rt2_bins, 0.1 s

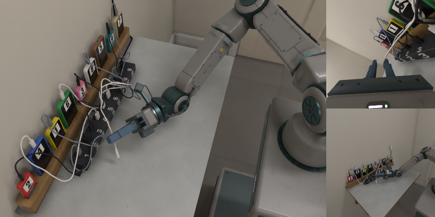R 563 125 97, 56 83 5, 47 -28 -84, 22. Base. Camera 281 528 891, 18 -55 -81, -95 -31 -1

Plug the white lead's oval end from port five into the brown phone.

0 128 128 128 126 122 127 205 128 128 128
